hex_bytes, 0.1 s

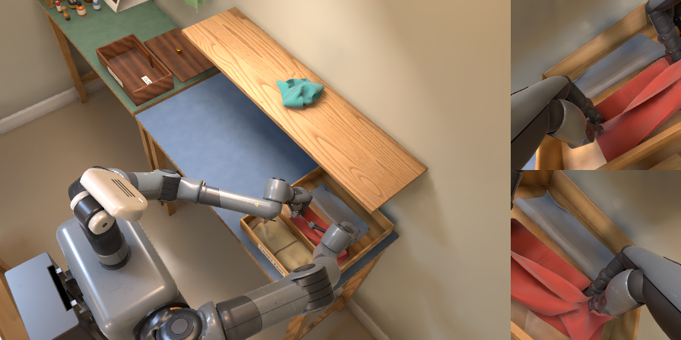R 358 1372 660, -1 100 -3, 68 3 73, 0, tips 13 40 124, 24 49 124, 6 53 125, -13 47 121. L 228 1375 772, 5 99 -11, -78 -3 -62, 0, tips 15 -43 122, 24 -50 125, 6 -51 127, -13 -48 121. Base. Camera 2259, 4 82 57, 100 -5 0

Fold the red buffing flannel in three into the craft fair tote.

7FE81D7FE84C8037FCFFF8008008008008008008008008008008008007FF7EE8017B87FD801FFF800800800800800800800800800800800800800800800
